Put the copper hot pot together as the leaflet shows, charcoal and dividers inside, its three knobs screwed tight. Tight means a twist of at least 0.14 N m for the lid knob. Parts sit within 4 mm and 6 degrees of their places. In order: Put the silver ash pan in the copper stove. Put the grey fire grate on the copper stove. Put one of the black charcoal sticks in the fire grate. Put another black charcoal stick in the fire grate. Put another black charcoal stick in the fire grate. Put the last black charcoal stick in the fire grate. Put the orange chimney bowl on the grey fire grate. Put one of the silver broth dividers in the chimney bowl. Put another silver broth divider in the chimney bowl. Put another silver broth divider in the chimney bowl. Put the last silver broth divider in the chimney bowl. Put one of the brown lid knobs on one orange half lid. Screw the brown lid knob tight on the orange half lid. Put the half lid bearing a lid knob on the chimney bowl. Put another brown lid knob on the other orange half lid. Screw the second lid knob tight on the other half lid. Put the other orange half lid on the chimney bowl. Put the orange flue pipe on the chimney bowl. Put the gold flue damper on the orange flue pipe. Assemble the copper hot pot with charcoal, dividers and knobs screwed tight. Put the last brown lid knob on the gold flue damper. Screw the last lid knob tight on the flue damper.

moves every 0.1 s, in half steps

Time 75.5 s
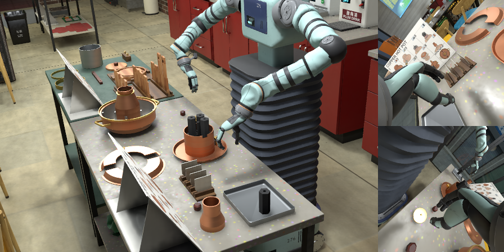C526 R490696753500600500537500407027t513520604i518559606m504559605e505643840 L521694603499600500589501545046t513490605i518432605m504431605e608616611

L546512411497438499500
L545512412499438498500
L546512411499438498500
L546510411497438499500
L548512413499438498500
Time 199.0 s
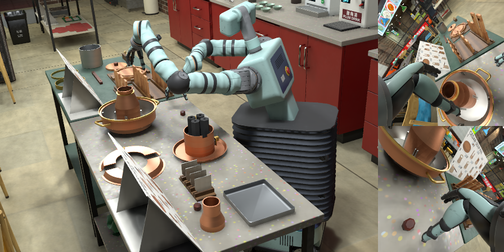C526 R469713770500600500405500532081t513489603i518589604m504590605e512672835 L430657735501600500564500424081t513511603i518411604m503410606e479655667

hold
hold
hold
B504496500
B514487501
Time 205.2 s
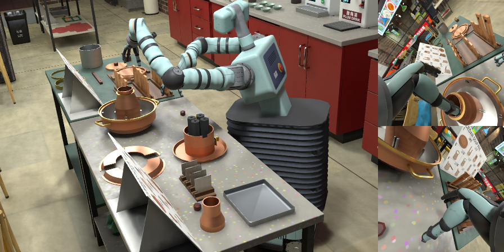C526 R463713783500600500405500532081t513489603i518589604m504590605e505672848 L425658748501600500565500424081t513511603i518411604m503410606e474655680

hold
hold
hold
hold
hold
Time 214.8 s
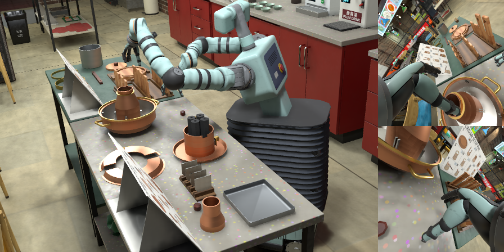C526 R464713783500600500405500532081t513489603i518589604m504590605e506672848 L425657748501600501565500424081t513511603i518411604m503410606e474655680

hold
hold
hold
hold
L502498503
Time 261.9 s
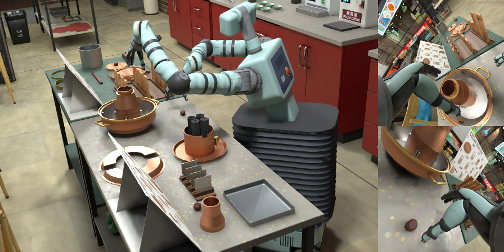C526 R469713768500600500405500532081t513489603i518589604m504590605e512672833 L431657733501600501565500424081t513511603i518411604m503410606e479655666

B514485500
B522477499
B525474499
B520480499
B509490500
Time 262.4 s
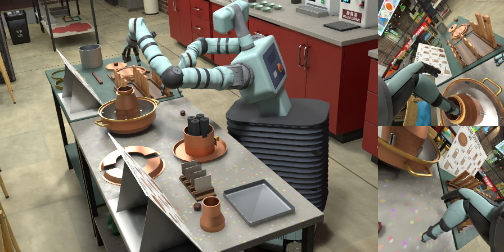C526 R463714785501600499405501532081t513489603i518589604m504590605e506672847 L424658751501600499564499423081t513511603i518411604m503410606e474655680

hold
hold
hold
hold
hold
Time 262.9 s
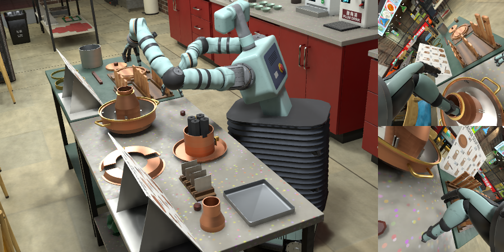C526 R464713783500600500405500532081t513489603i518589604m504590605e506672848 L425657748501600501565500424081t513511603i518411604m503410606e474655680

hold
hold
hold
hold
hold
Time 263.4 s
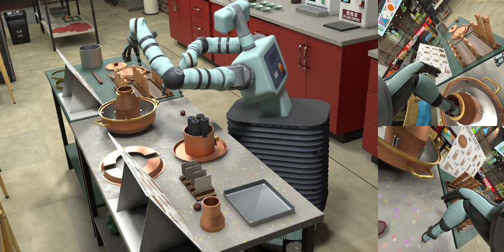C526 R464713783500600500405500532081t513489603i518589604m504590605e506672848 L425657748501600501564500424081t513511603i518411604m503410606e474655680

hold
hold
hold
hold
hold
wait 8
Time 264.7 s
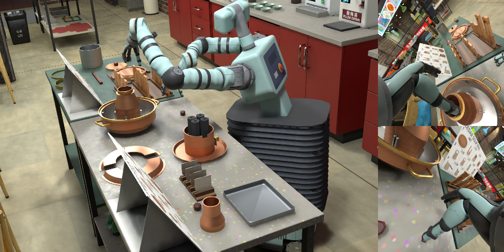C526 R464713783500600500405500532081t513489603i518589604m504590605e506672848 L425657748501600501564500424081t513511603i518411604m503410606e474655680

B496505500
B487515499
B479524499
B477527499
B482521500
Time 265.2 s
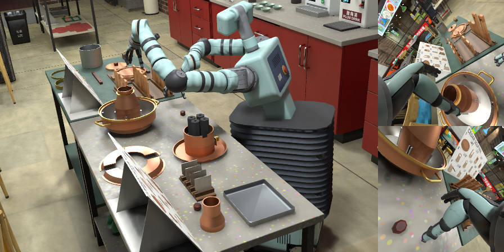C526 R467713774500600500405500532081t513489603i518589604m504590605e510671836 L428657739500600500564500423081t513511603i518411604m503410606e478655669

B491510500
hold
hold
hold
L508492487
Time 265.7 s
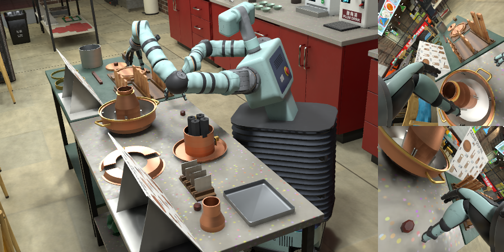C526 R468714770500600499405501533081t513489603i518589604m504590605e511672834 L429658736501600500564500423081t513511603i518411604m503410606e478655667

hold
hold
hold
hold
hold
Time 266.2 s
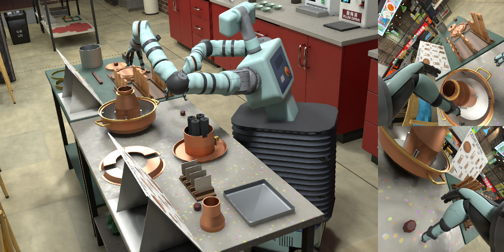C526 R469713769500600500405500533081t513489603i518589604m504590605e511672834 L430657734501600500564500423081t513511603i518411604m503410606e478655666

hold
hold
hold
B502498500
B509490501
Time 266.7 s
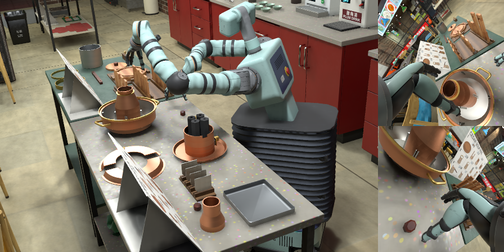C526 R469713769500600500405500533081t513489603i518589604m504590605e511672834 L430657734500600501564500423081t513511603i518411604m503410606e478655667

B518481501
B523476501
B520478501
B512487501
hold
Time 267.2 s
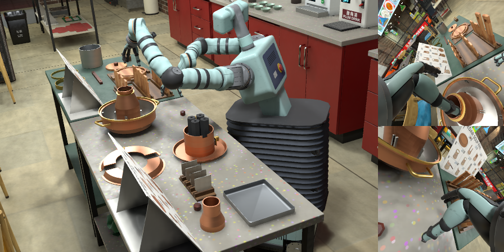C526 R463714783501600499405501532081t513489603i518589604m504590605e506672846 L424658749501600500565499424081t513511603i518411604m503410606e474655679

hold
hold
hold
hold
hold
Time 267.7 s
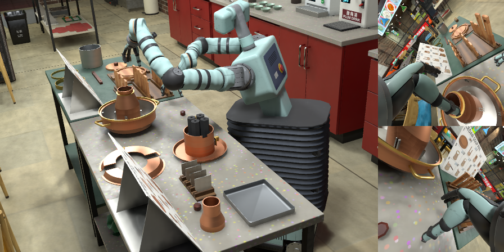C526 R463713782500600500405500532081t513489603i518589604m504590605e506672847 L425657747501600500565500424081t513511603i518411604m503410606e474655679

hold
hold
hold
hold
hold
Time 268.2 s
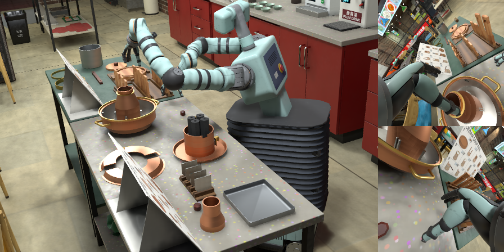C526 R464713781500600500405500532081t513489603i518589604m504590605e506672846 L425657746501600501565500424081t513511603i518411604m503410606e474655679

hold
hold
hold
hold
hold
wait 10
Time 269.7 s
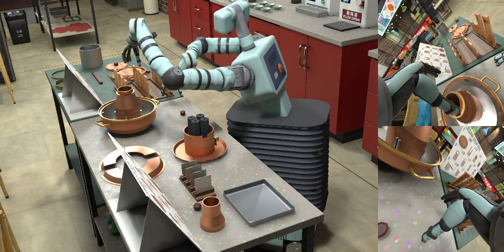C526 R464713782500600500405500532081t513489603i518589604m504590605e506672846 L425657747501600501565500424081t513511603i518411604m503410606e474655679

B497503500
B488511499
B479520498
B475523498
B479519499
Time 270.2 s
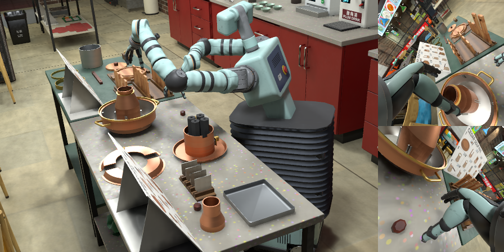C526 R468713772500600500405500532081t513489603i518589604m504590605e511671837 L430657737500600501564500423081t513511603i518411604m503410606e478655669

B489510500
hold
hold
hold
hold
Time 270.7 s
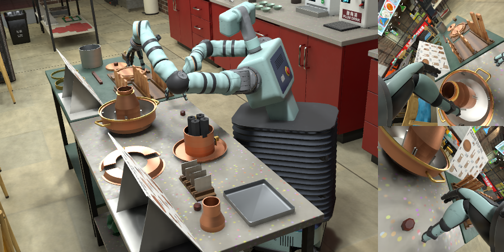C526 R469714770500600499405501533081t513489603i518589604m504590605e512672834 L430658736501600500564499423081t513511603i518411604m503410606e479655667

hold
hold
hold
hold
hold
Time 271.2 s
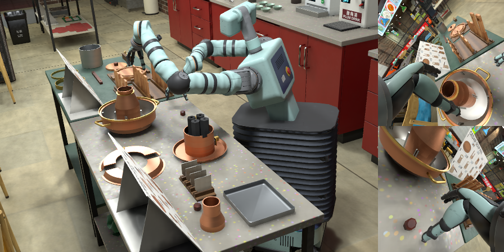C526 R469713769500600500405500533081t513489603i518589604m504590605e512672834 L431657735501600500564500423081t513511603i518411604m503410606e479655667

hold
hold
hold
hold
B504496500
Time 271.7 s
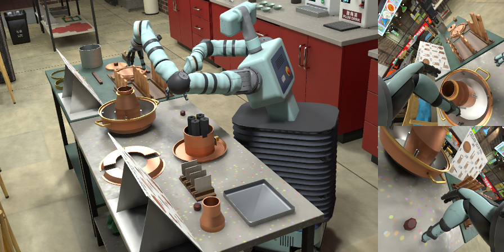C526 R470713769500600500405500533081t513489603i518589604m504590605e512672834 L431657734501600501564500423081t513511603i518411604m503410606e479655666

B513488500
B522479501
B525476501
B521480501
B511490500
